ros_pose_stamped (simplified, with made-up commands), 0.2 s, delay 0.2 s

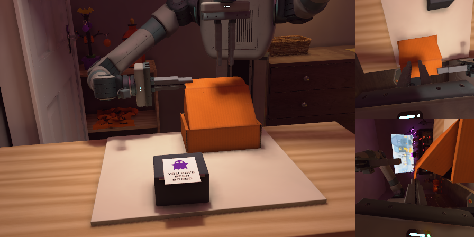R 543 -72 185, -39 92 0, -15 -7 -99, 2. L 562 48 259, 4 2 -100, 40 -92 0, 22. Base. Camera 1596 251 470, -89 -31 -35, -31 95 -4
right_pose: {position: {x: 0.5431, y: -0.0717, z: 0.1854}, orientation: {x: -0.702, y: -0.083, z: 0.200, w: 0.679}}
right_gripper: {position: 0.0019}
left_pose: {position: {x: 0.5623, y: 0.0483, z: 0.2590}, orientation: {x: -0.978, y: -0.206, z: -0.021, w: 0.004}}
left_gripper: {position: 0.0219}
base: {forward: 0.0000, left: 0.0000, turn_left: 0.000}

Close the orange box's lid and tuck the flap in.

right_pose: {position: {x: 0.5453, y: -0.0703, z: 0.1574}, orientation: {x: -0.649, y: -0.281, z: -0.002, w: 0.707}}
right_gripper: {position: 0.0000}
left_pose: {position: {x: 0.6129, y: 0.0648, z: 0.1688}, orientation: {x: -0.979, y: -0.204, z: -0.001, w: -0.001}}
